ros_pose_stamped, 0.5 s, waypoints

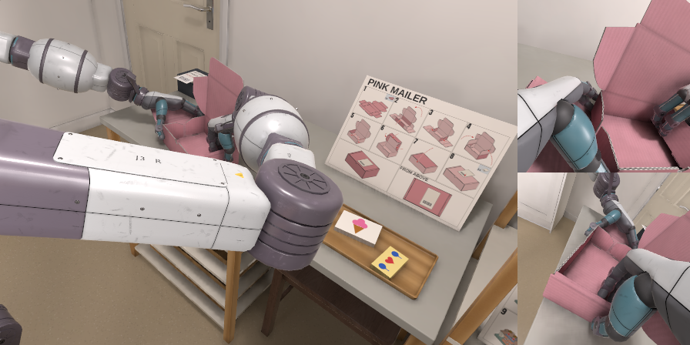R 756 -61 40, 1 4 -100, 27 96 4, 34, tips 21 25 153, 30 79 154, 6 79 154. L 783 135 34, -13 -81 -57, -99 16 0, 119, tips 20 25 145, 30 -145 144, 5 -136 151. Base. Camera 135 -665 641, 64 47 -60, 64 -76 9
right_pose: {position: {x: 0.7561, y: -0.0608, z: 0.0401}, orientation: {x: 0.138, y: 0.990, z: 0.020, w: 0.002}}
right_gripper: {position: 0.0338}
right_thumb: {thumb_x: 0.0213, thumb_y: 0.0249, thumb_z: 0.1531}
right_index: {index_x: 0.0299, index_y: 0.0790, index_z: 0.1543}
right_middle: {middle_x: 0.0059, middle_y: 0.0793, middle_z: 0.1539}
left_pose: {position: {x: 0.7835, y: 0.1345, z: 0.0341}, orientation: {x: 0.574, y: -0.676, z: 0.300, w: 0.352}}
left_gripper: {position: 0.1190}
left_thumb: {thumb_x: 0.0199, thumb_y: 0.0249, thumb_z: 0.1446}
left_index: {index_x: 0.0297, index_y: -0.1452, index_z: 0.1438}
left_middle: {middle_x: 0.0051, middle_y: -0.1364, middle_z: 0.1506}
base: {forward: 0.0000, left: 0.0000, turn_left: 0.000}

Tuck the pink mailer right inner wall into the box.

right_pose: {position: {x: 0.7562, y: -0.0606, z: 0.0387}, orientation: {x: 0.138, y: 0.990, z: 0.021, w: 0.003}}
right_thumb: {thumb_x: 0.0212, thumb_y: 0.0256, thumb_z: 0.1531}
right_index: {index_x: 0.0299, index_y: 0.0795, index_z: 0.1545}
right_middle: {middle_x: 0.0059, middle_y: 0.0803, middle_z: 0.1547}
left_pose: {position: {x: 0.7816, y: 0.1335, z: 0.0336}, orientation: {x: 0.573, y: -0.676, z: 0.300, w: 0.353}}
left_thumb: {thumb_x: 0.0204, thumb_y: 0.0263, thumb_z: 0.1433}
left_index: {index_x: 0.0303, index_y: -0.1452, index_z: 0.1429}
left_middle: {middle_x: 0.0061, middle_y: -0.1379, middle_z: 0.1493}
